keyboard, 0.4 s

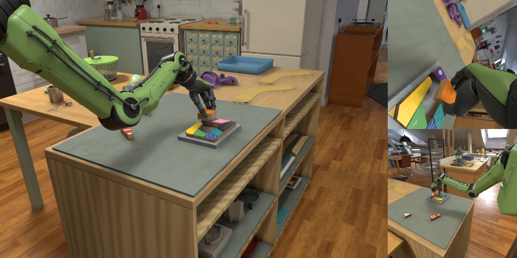R 36 420 1103, 38 90 -22, 44 4 90, 35, tips 15 21 124, 24 73 125, 6 70 125, -10 43 56. Base. Camera 516, -1 40 92, 100 3 0

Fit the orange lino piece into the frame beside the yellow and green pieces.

> d1 f11 s1 x15
